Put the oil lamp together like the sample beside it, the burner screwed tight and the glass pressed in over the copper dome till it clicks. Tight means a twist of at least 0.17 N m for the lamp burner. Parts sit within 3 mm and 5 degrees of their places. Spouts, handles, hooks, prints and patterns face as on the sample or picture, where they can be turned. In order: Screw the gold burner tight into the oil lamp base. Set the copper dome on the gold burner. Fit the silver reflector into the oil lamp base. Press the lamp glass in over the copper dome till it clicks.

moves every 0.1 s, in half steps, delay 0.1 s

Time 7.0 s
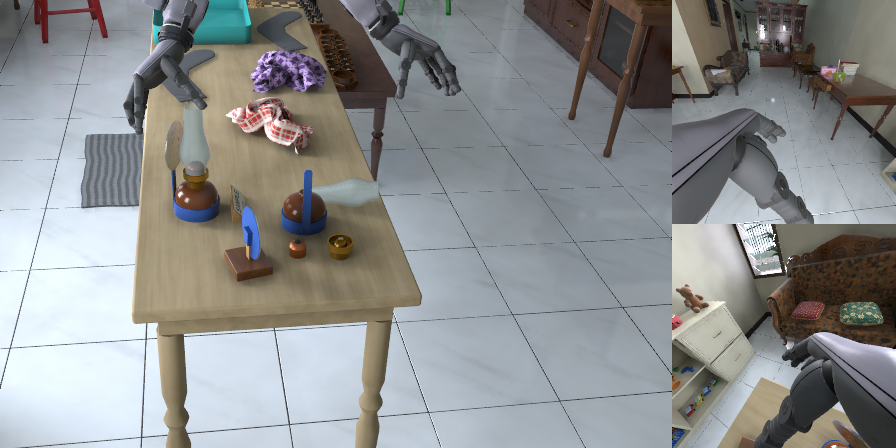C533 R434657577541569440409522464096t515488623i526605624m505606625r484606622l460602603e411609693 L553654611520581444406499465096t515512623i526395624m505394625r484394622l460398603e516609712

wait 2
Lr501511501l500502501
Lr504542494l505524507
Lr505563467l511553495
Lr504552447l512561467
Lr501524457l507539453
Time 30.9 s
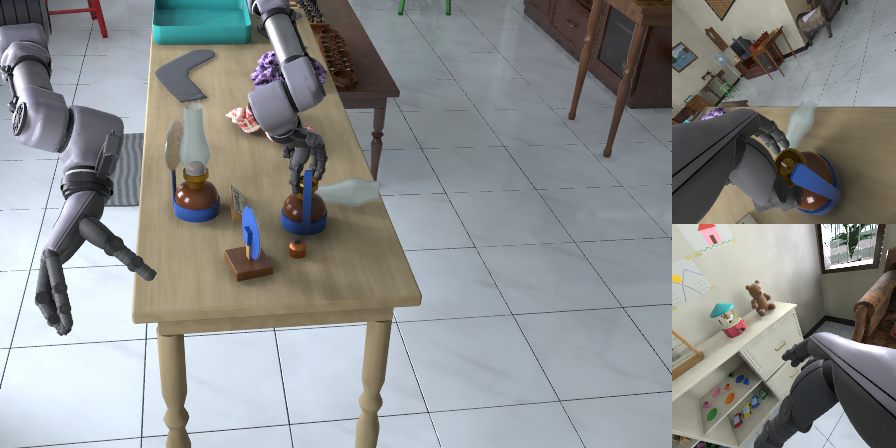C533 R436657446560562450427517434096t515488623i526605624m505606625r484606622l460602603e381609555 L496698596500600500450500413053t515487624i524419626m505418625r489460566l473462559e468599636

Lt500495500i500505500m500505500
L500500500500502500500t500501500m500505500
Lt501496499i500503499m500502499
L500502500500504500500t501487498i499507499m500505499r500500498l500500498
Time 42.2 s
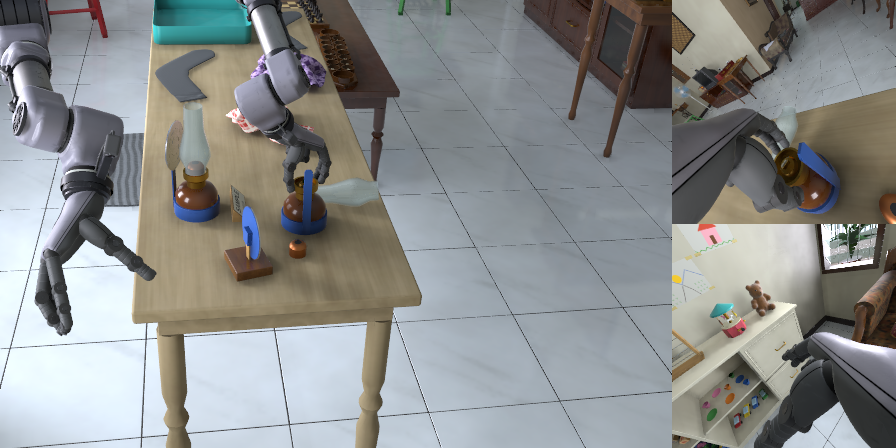C533 R436657446560562450427517434096t515488623i526605624m505606625r484606622l460602603e381609555 L495699596500600499430500429054t515488624i524419625m505419625r488458559l473462555e462595640

L502500500502462502500
Lr500502504l500501502
hold
hold
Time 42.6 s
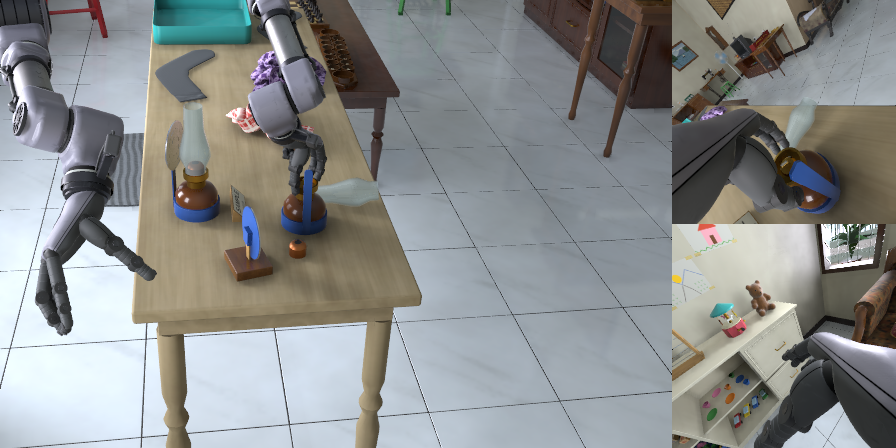C533 R436657446560562450427517434096t515488623i526605624m505606625r484606622l460602603e381609555 L495699596500600500451500413054t515488624i524419625m505419625r489460565l473463559e468599636

Lt500498500i500502500m500502500
L502500502t500494500i500505500m500505500
Lt500491500
L502500502500502500500t500495500i500505500m500505500
Lt500501500i500505500m500505500
L500500502500504500500t500497500i500501500m500501500
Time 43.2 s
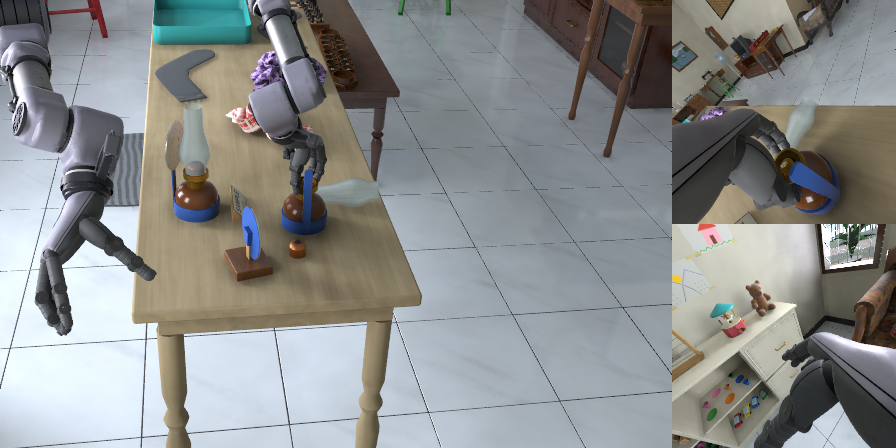C533 R436657446560562450427517434096t515488623i526605624m505606625r484606622l460602603e381609555 L496699596500600500450500413046t515485624i523423625m505423625r489460566l473463559e469599636

L500504500500516500500t501487499i500504500m500504499r500500498l500499499
L500508498500534500500t502478496i500507499m500506498r500500497l500500497
L500508500500568500500t502476495i499509498m500509497
L500506500500600498500t501477495i499511498m500511497r500500497l500500498
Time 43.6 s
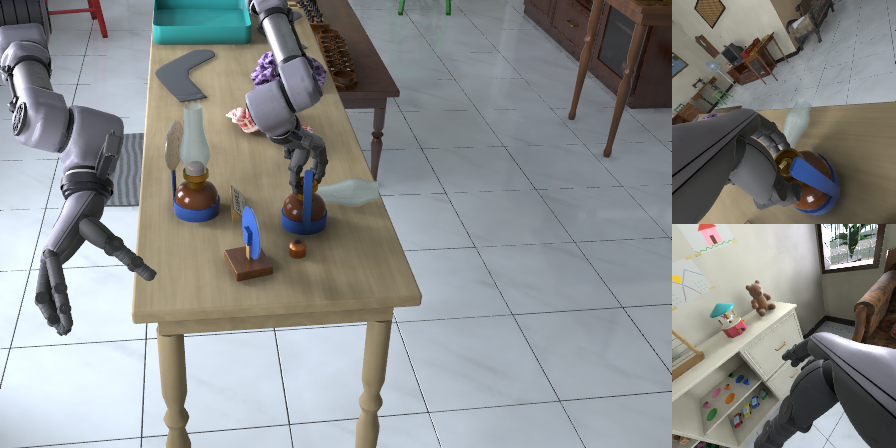C533 R436657446560562450427517434096t515488623i526605624m505606625r484606622l460602603e381609555 L496700596500600500440500420044t515484624i523424626m505425625r489460564l473462558e466598637

L500504500500618498500r500500497l500500498
L500504500500622500500l500500498
L500504500498622500500r500500497l500500498
L498504500498622500500
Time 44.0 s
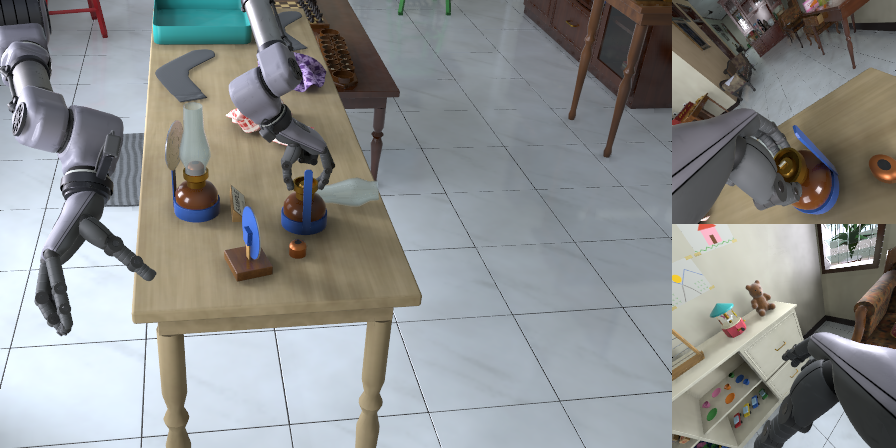C533 R436657446560562450427517434096t515488623i526605624m505606625r484606622l460602603e381609555 L496700596500600501401500483043t515483624i523425625m505425625r489460561l473462555e459590646

L498504500498606498500m500510498r500499497l500499498
L498504500498584498500
L500504500498550500500
Lr500499499l500499498
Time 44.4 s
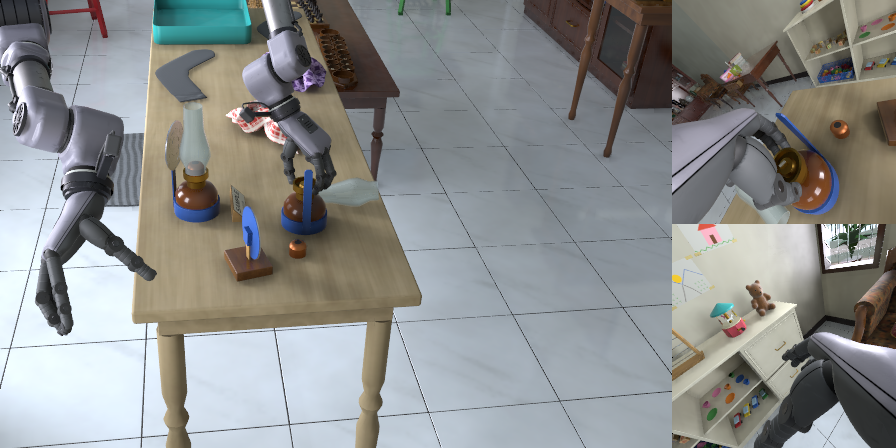C533 R436657446561562450427517434096t515488623i526605624m505606625r484606622l460602603e381609555 L495700596500600500417500555043t515483624i523425625m505425625r488459557l473462553e467584656

L500504500500504500500
hold
Lr500499499l500499499
Lt501483497i499508499m500508498
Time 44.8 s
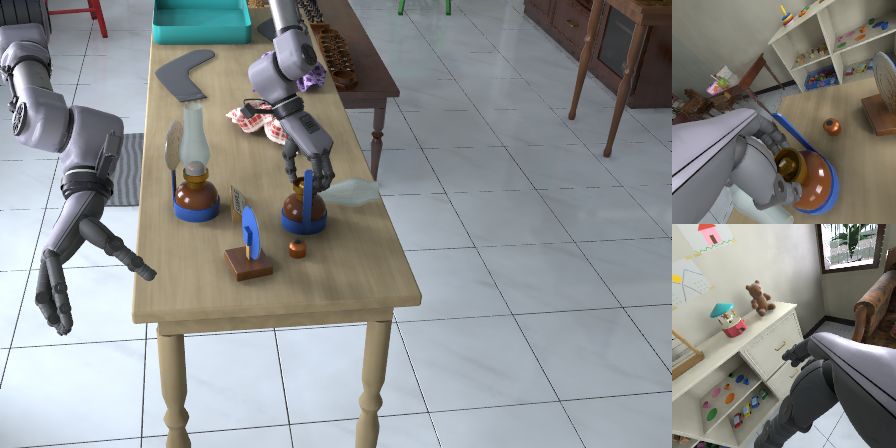C533 R436657446560562450427517434096t515488623i526605624m505606625r484606622l460602603e381609555 L495700596500600500422500562043t515483624i523425625m505425625r488458556l472460551e469583657

L500500500t500494500i500503500m500503500
L500498500t500501500i500499500m500499500r500501501l500501501
L500498500500496500500
L500498500500484500500i500499500m500499500
L500498500500448500500t500501500i500499500m500499500
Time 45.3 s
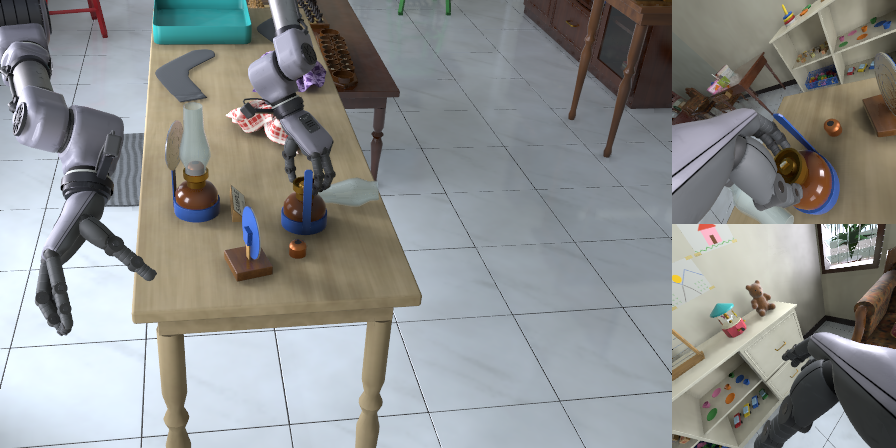C533 R436657446560562450427517434096t515488623i526605624m505606625r484606622l460602603e381609555 L495700596500600500420500560047t515485624i523423625m505423625r488459557l473461551e469583658

L500498500500410500500t500503500i500497500m500497500
L500500498500388500500t500504500i500496500m500496500
L502500498500384500500t500503500
L502500500500384500500t500501500r500501503l500501502
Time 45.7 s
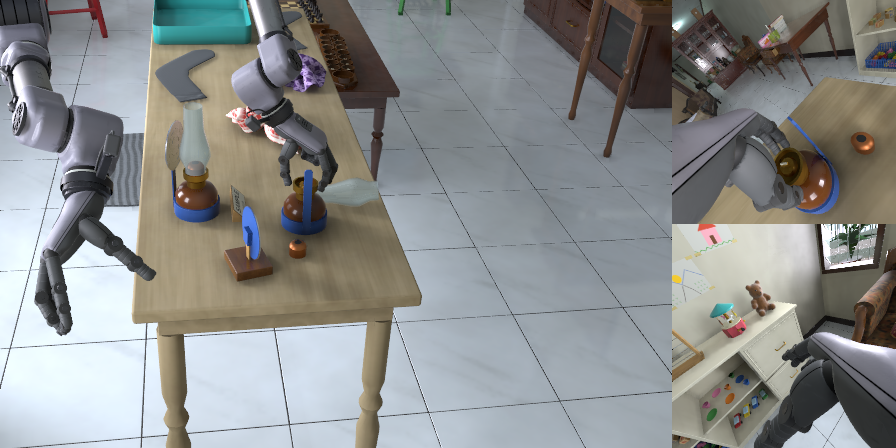C533 R436657446560562450427517434096t515488623i526605624m505606625r484606622l460602603e381609555 L496699596500600500400500502053t514488624i524419625m505420625r488459557l473461552e461587651

L500500500502384500500r500501505l500501505
L500500500502382500500r500501506
L500500500502388500500r500500506l500501505
L500500500502422500500r500500504
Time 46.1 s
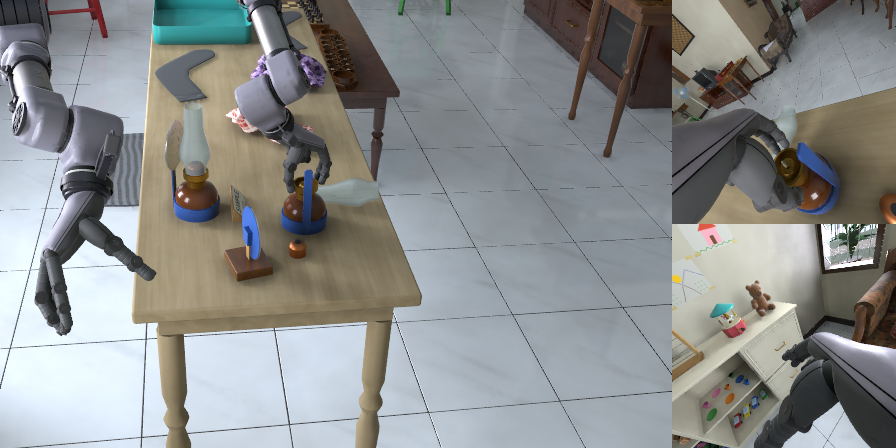C533 R436657446560562450427517434096t515488623i526605624m505606625r484606622l460602603e381609555 L496699597501600499431500428055t514489624i524419626m505419625r489460562l473462556e462595640

L502500500502464502500l500500503
L500500500r500500501
hold
L500500500500500500500
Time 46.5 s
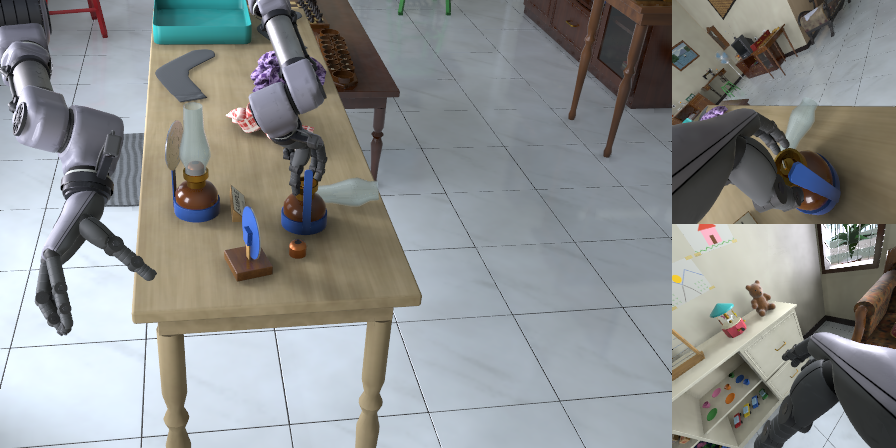C533 R436657446560562450427517434096t515488623i526605624m505606625r484606622l460602603e381609555 L496699597500600500451500413055t514489624i524419626m505419625r489460566l473462560e469599636

hold
Lt501498500i500502500m500502500
Lt501494500i500505500m500505500
Lt500491500i499508500m500508500
Lt500489500i499510500m500510500
L500500500500502500500t501491499i500503499m500503499l500500499
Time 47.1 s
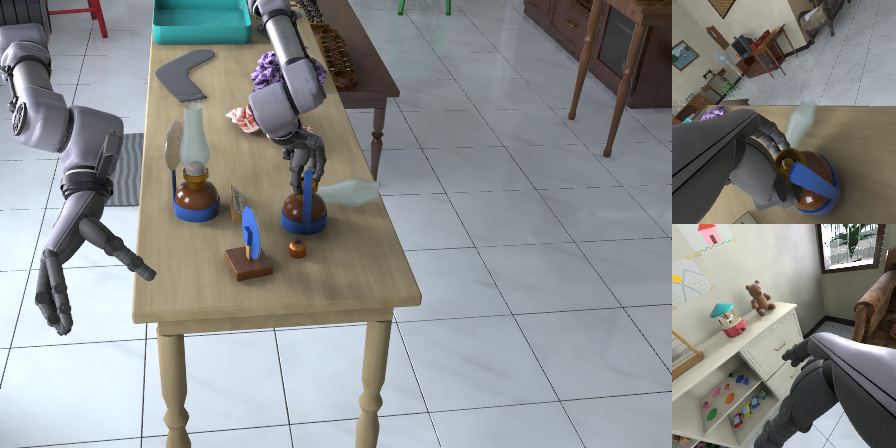C533 R436657446560562450427517434096t515488623i526605624m505606625r484606622l460602603e381609555 L496699597500600500451500413046t515485624i523424626m505424626r489460566l473462560e469599636

Lt502476495i499509498m500509497r500500497l500500497
L500500500500502500500t504462488i499516496m500515494
Lt503462488i499518496m500517494r500500497
L500502502500502500500t503460487i498522495m500521493r500500497l500500498
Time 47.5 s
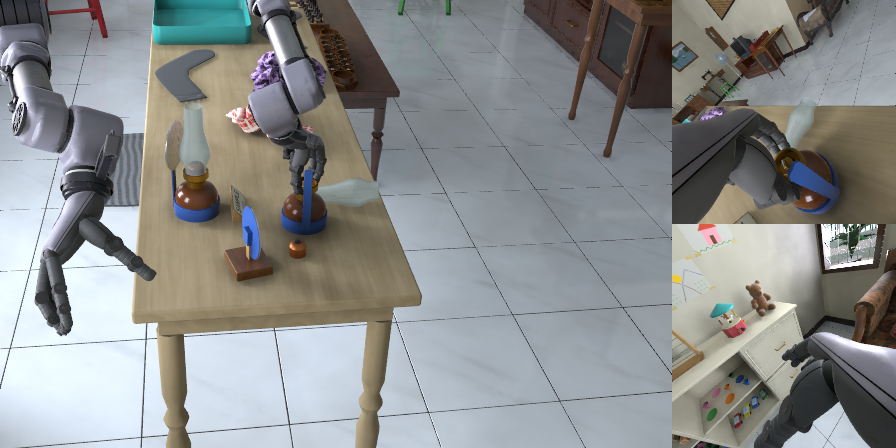C533 R436657446560562450427517434096t515488623i526605624m505606625r484606622l460602603e381609555 L496699596500600500450500413043t515482624i523424625m505424625r489460563l473462557e468599636

L500510500500504500500l500500498
L500518500500506500500r500500497l500500498
L498518500500516500500t505460486i498520495r500499497l500500498
L498516500500526500500
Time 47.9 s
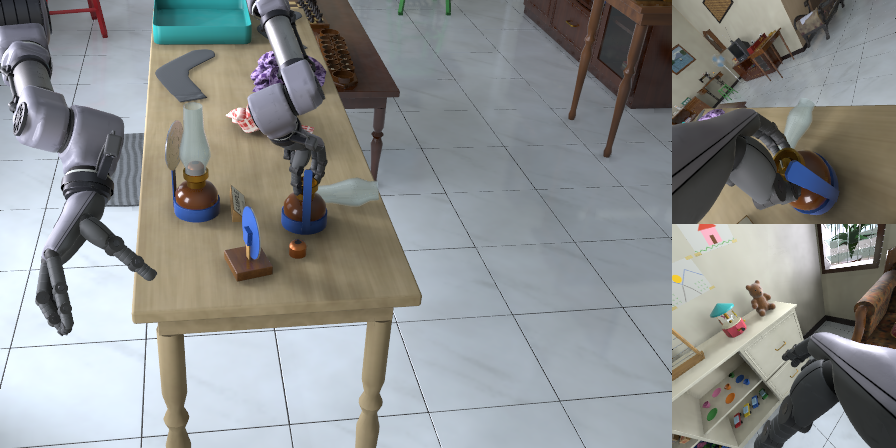C533 R436657446561562450427517434096t515488623i526605624m505606625r484606622l460602603e381609555 L496700597500600500447501415042t513483624i523426625m505425624r489460560l473462555e468599635

L496516500500532500500m500519494r500499497l500499498
L496516500500532502500
L498516500498532502500
L498516500498534500500r500499499l500499498
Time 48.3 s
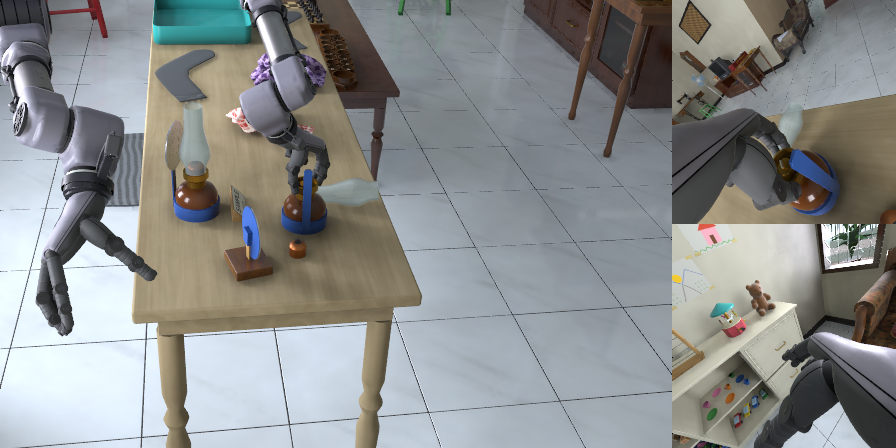C533 R436657446561562450427517434096t515488623i526605624m505606625r484606622l460602603e381609555 L496700597500600501431501428042t514483624i523426625m505425624r488458557l473461553e465597637

L496516498500534500500
L496514498500532500500
L498514498498526502500
L498516498498518500500
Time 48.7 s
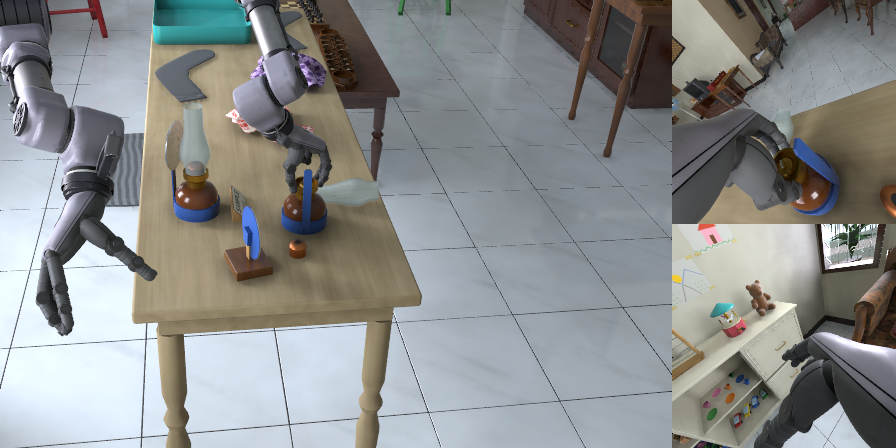C533 R436657446561562450427517434096t515488623i526605624m505606625r484606622l460602603e381609555 L496700597501600500416501445042t516483624i523426625m505425624r488458556l472461551e461595640

L498516498500514500500
L498514498500512500500
L498514498500512502500
L498500498500500500500
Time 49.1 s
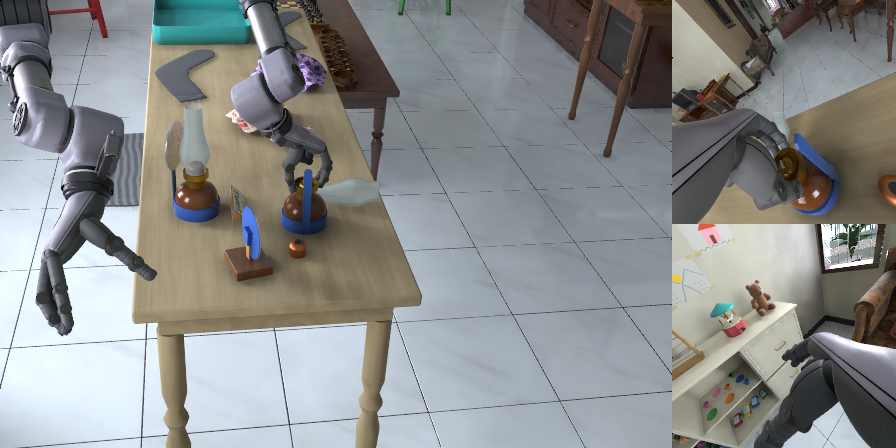C533 R436657446561562450427517434096t515488623i526605624m505606625r484606622l460602603e381609555 L496700597501600500412501452042t516483624i523426625m505426624r488458556l472461551e460594641

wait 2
L500502500
hold
Lt504462488l500499500
Lt502481496i499509498m500509498
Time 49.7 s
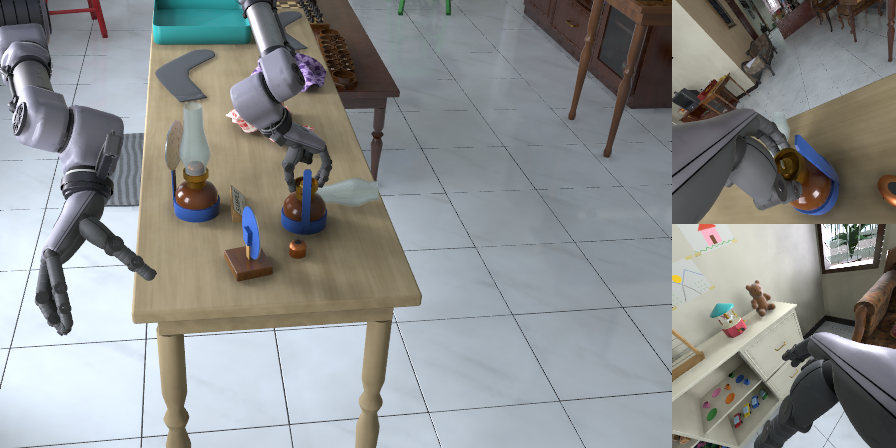C533 R436657446560562450427517434096t515488623i526605624m505606625r484606622l460602603e381609555 L496700597501600500413501452043t516483624i523425625m505425624r488458556l472460551e460594642

L500502500t499500500i500500501m500501500l500501500
L500500500t500501500i500499500m500499500l500501500
Li500499500
Lt500499500m500499500
Lt500500499i500499500m500499500
Lt500504500i500495500m500495500r500500501l500500501
Lt500508500i501490500m500490500r500501505l500501504
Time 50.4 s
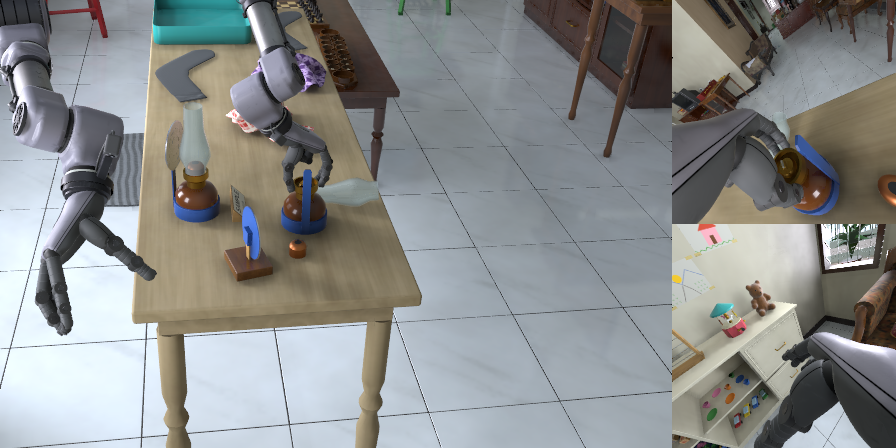C533 R436657446560562450427517434096t515488623i526605624m505606625r484606622l460602603e381609555 L496700597501600500412501452048t516486624i523423625m505422625r488458556l472461551e460594642

L500486500t500506500i501493500m500493500
L500466500t500502500i500497500m500497500r500501505l500501505
L498456494496502500500t500499500i500502500m500501500r500501505l500501505
L495462484492508499500i500502500r500501505
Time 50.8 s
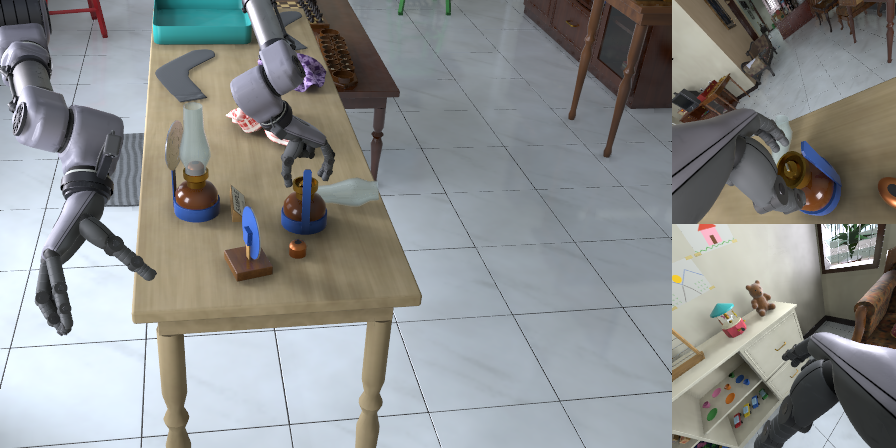C533 R436657446561562450427517434096t515488623i526605624m505606625r484606622l460602603e381609555 L496695596501600500412500452061t515492624i524415625m505415625r488459561l473462556e459592643

L497474482492508499500t500499500
Ll500500501
L500498498498502500500
hold
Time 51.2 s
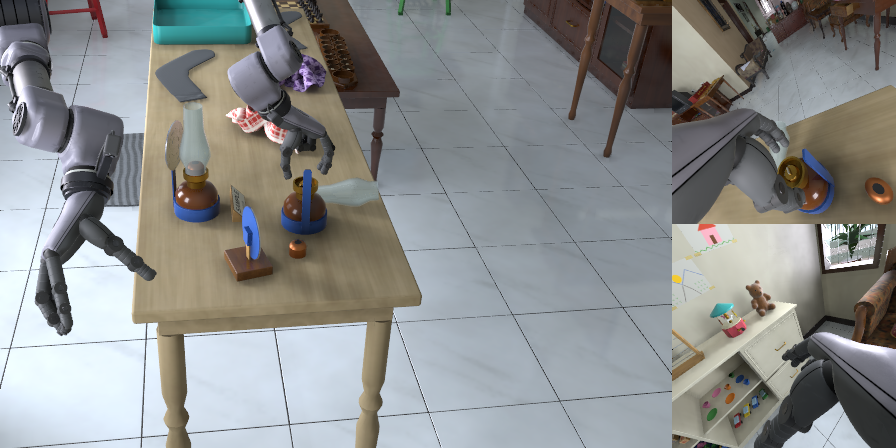C533 R436657446561562450427517434096t515488623i526605624m505606625r484606622l460602603e381609555 L495691594501600496410499455059t516491624i524417625m505416625r489460566l473463559e457589646

hold
Lm500501501
Li500499500m500502500
Lt499505501i500493501m500514495
Lt499513501i501485501m500529480
Lt500519499i502482499m500534462
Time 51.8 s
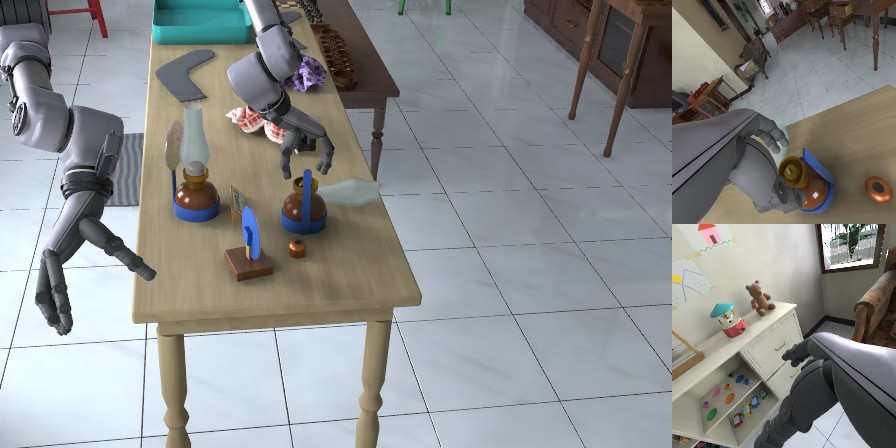C533 R436657446560562450427517434096t515488623i526605624m505606625r484606622l460602603e381609555 L495691594501600495410499456059t515491624i524415626m505420624r489460566l473463559e457589646

Lt500516498i501486498m500526460
Lm500511471
Lt500504499
Lm500501494
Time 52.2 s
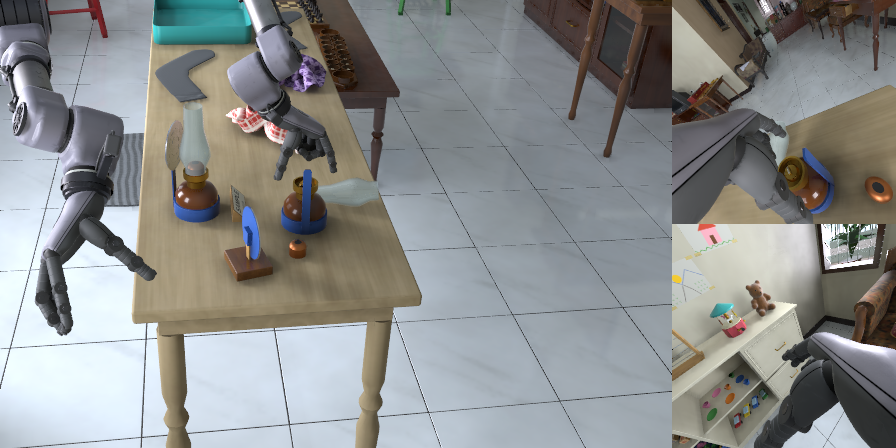C533 R436657446560562450427517434096t515488623i526605624m505606625r484606622l460602603e381609555 L495691594501600495410499456070t515511623i526396625m505456580r489460566l473463559e457589646

Li500501501
L500492494494506496500t500497501i499508501
L499478484483518493500t500493501i499512501
L498470472475532490500t500490501i499513500
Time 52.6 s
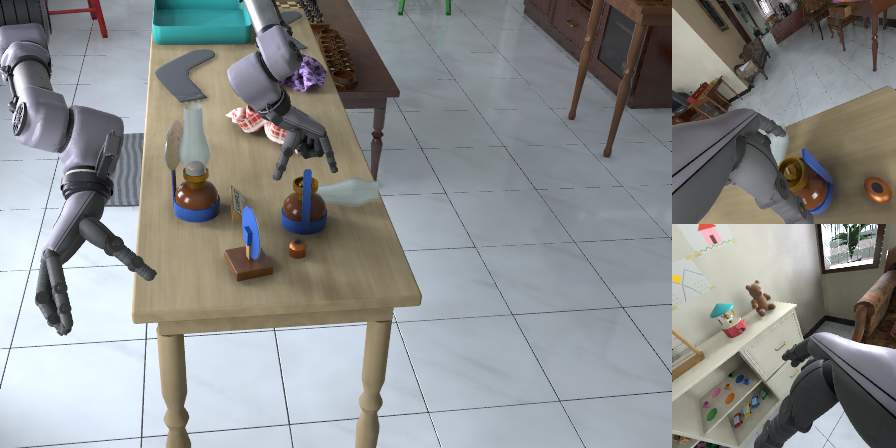C533 R436657446561562450427517434096t515488623i526605624m505606625r484606622l460602603e381609555 L495690593502600494410499457069t515512623i526397625m505457575r489460566l473463559e456588647

L503470460471542486500t500489501i499510500
L504474450469548486500t500490500i500505500
L504480446469552486500t500490500i499506500
L502486442471554488500t500497500i500501500
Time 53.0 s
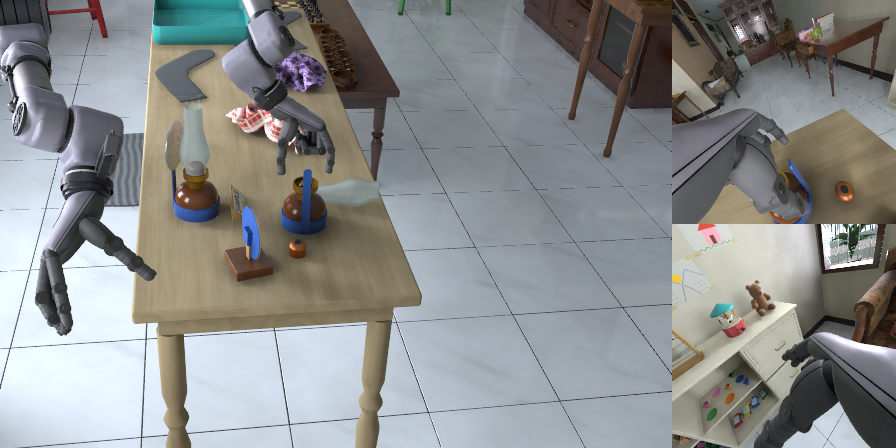C533 R436657446560562450427517434096t515488623i526605624m505606625r484606622l460602603e381609555 L496685585505597475401501483049t515499625i524412626m505457575r489460566l473463559e453583652

L496494442475554490500t500491500i499513499m500500498r500500499l500500499
L492500442475556492500t500499500i500502500m500499500r500500501l500500501
L488506447477558494500t500497500l500500501
L484510451482558495500m500500501r500500501l500500501
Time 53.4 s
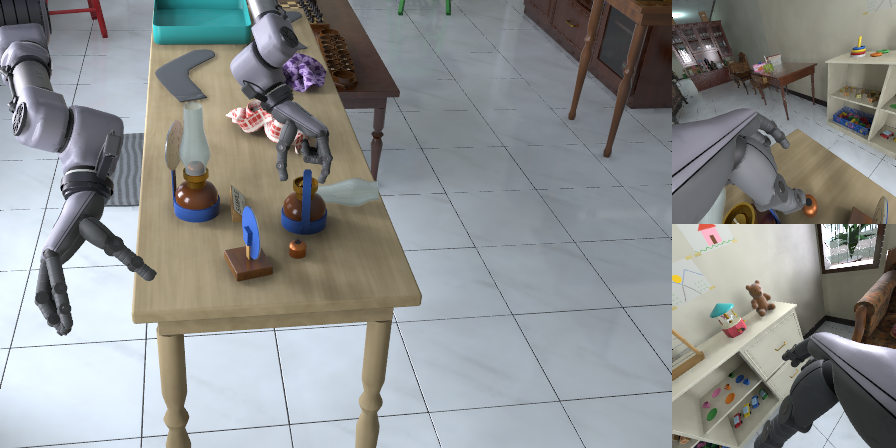C533 R436657446560562450427517434096t515488623i526605624m505606625r484606622l460602603e381609555 L495683572499590456403509521037t515491625i523421625m505457573r489460565l473463559e457583654

L483516453484558497500
L483522459488560499500
L485526465490562499500
L492528475494560500500
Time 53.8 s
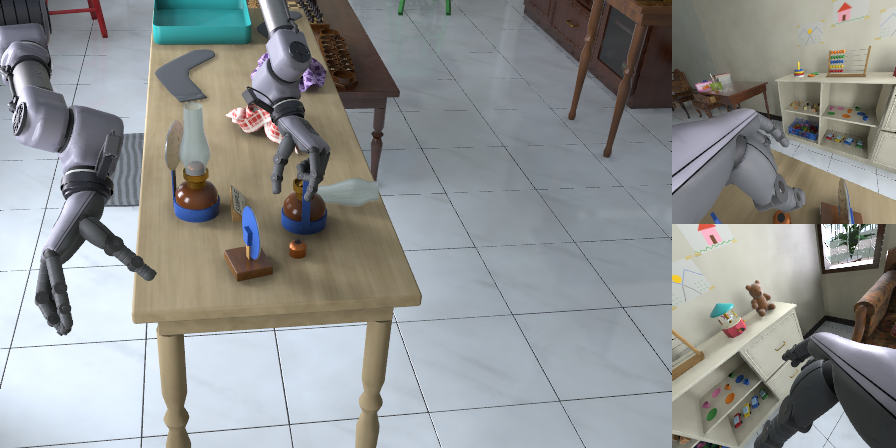C533 R436657446560562450427517434096t515488623i526605624m505606625r484606622l460602603e381609555 L490686562480584450420516558039t515491625i524416626m505457574r489460566l473463560e466588652

L495534480496560502500
L501540488502560502500
L510540495506560502500
L516542503510560505500
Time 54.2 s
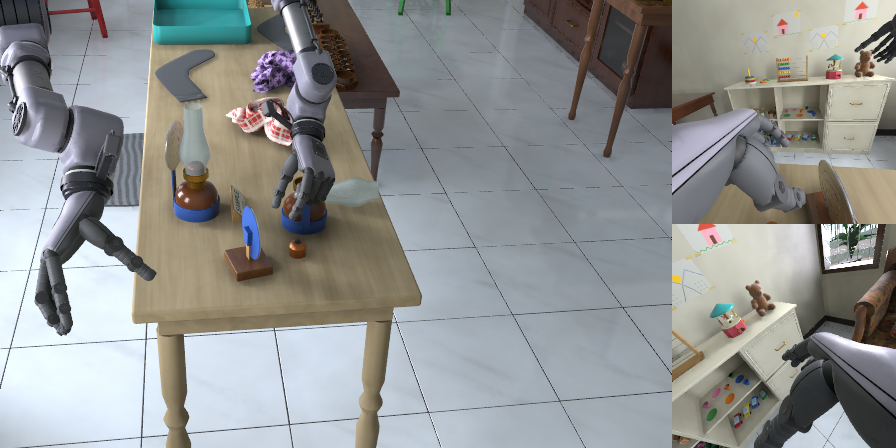C533 R436657446560562450427517434096t515488623i526605624m505606625r484606622l460602603e381609555 L488692558461583460451518585039t515491625i524416626m505457574r489460566l473463560e477595645

L527540508514558505500
L535536513519556507500
L537534517523556508500
L533528518525550508500
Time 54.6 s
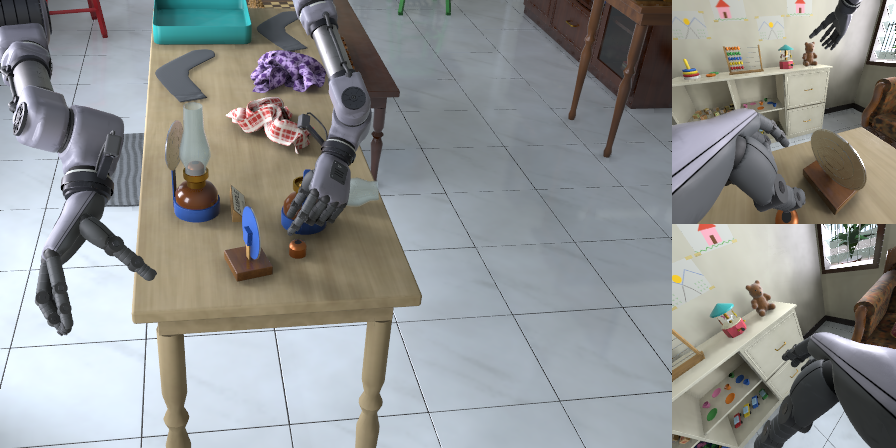C533 R436657446560562450427517434096t515488623i526605624m505606625r484606622l460602603e381609555 L492701561446584488490508599039t515491625i524416626m505457574r489460566l473463560e490601634

L523520516523542508500
L509516513519530507500
L503516508512518505500
L496514504506510502500
